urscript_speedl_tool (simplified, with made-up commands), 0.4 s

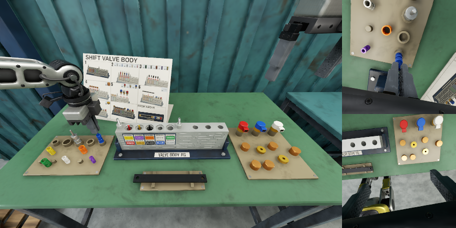R 263 109 263, 0 100 0, 99 0 14, 110. L -275 349 332, 0 100 0, -1 0 100, 5. Base. Head -8 40. Camera 442, 0 64 77, 100 0 0

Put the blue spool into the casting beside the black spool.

right: speedl(in_tool([0.000, 0.000, 0.000, 0.00, 0.00, 0.00]), a=5)
right: rq_move(0)
left: speedl(in_tool([-0.018, -0.001, -0.106, 0.00, 0.00, 0.00]), a=5)
left: rq_move(255)
set_base([0.000, 0.000, 0.000])
set_head([0.00, 0.00])
